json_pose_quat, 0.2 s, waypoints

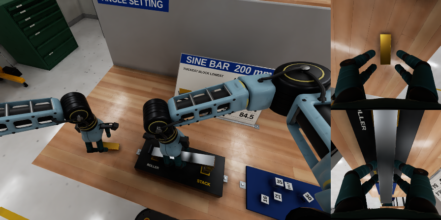R 310 -62 1005, -11 -32 -94, 94 -34 1, 28, tips 18 -22 130, 19 22 131, -19 22 131, -19 -22 131. L 396 233 960, 0 0 -100, -100 0 0, 44, tips 19 30 131, 19 -30 131, -19 -30 131, -19 30 131. Base. Camera 128 -2 1515, 60 -3 -80, -5 -100 0
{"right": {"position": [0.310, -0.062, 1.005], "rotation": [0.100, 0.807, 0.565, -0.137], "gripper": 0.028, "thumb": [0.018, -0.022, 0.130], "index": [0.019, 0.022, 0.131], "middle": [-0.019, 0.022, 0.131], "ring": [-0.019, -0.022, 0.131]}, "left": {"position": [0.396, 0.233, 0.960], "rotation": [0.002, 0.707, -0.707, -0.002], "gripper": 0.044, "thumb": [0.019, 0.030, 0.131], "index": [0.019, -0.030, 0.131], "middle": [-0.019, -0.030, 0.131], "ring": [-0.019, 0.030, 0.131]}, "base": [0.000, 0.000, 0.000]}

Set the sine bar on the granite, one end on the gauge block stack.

{"right": {"rotation": [0.100, 0.807, 0.565, -0.138], "gripper": 0.032, "thumb": [0.018, -0.025, 0.130], "index": [0.019, 0.025, 0.131], "middle": [-0.019, 0.025, 0.131], "ring": [-0.019, -0.025, 0.131]}, "left": {"position": [0.396, 0.234, 0.960], "rotation": [0.001, 0.707, -0.707, -0.002]}}
